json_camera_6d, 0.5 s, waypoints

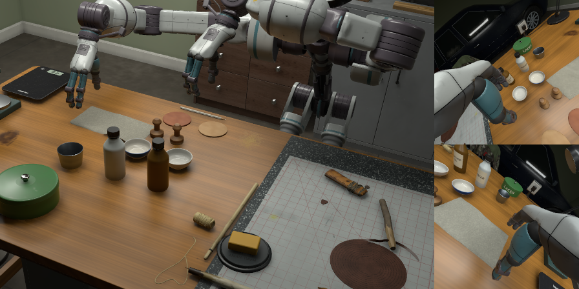R -420 -164 1777, -7 85 52, -27 48 -83, 119, tips 22 -13 152, 30 129 153, 5 129 154. L -42 -174 1557, -6 84 53, 56 -41 72, 72, tips 21 -12 153, 30 -104 155, 6 -104 155. Camera 1840, 6 -84 -54
{"right": {"position": [-0.420, -0.164, 1.777], "rotation": [0.961, 0.196, -0.197, -0.270, 0.484, -0.833], "gripper": 0.119, "thumb": [0.022, -0.013, 0.152], "index": [0.030, 0.129, 0.153], "middle": [0.005, 0.129, 0.154]}, "left": {"position": [-0.042, -0.174, 1.557], "rotation": [-0.826, -0.344, 0.446, 0.560, -0.412, 0.719], "gripper": 0.072, "thumb": [0.021, -0.012, 0.153], "index": [0.030, -0.104, 0.155], "middle": [0.006, -0.104, 0.155]}}

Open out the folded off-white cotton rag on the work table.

{"right": {"position": [-0.420, -0.162, 1.778], "rotation": [0.960, 0.197, -0.199, -0.272, 0.485, -0.831], "gripper": 0.089, "thumb": [0.022, 0.005, 0.153], "index": [0.029, 0.111, 0.155], "middle": [0.006, 0.113, 0.154]}, "left": {"position": [-0.091, -0.181, 1.580], "rotation": [-0.829, -0.342, 0.442, 0.555, -0.413, 0.722], "gripper": 0.045, "thumb": [0.021, -0.027, 0.153], "index": [0.030, -0.090, 0.155], "middle": [0.006, -0.090, 0.155]}}
